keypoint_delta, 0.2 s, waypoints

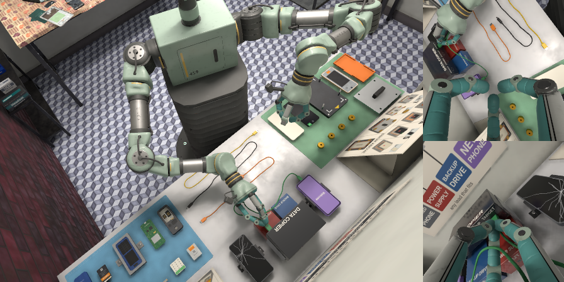R 53 980 225, 55 20 -81, -30 95 3, 0, tips 0 -4 148, 5 5 149, -6 5 148. L 146 838 517, -25 90 -36, -54 18 82, 15, tips 0 15 133, 14 -8 132, -14 -8 132. Base. Camera 1873, -11 87 48, 99 12 0

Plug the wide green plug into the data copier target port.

R499500499501494500497507500t500507494i489492491m511492492 L474516465521512525520519534t500497498i497502498m504502498 B500500500
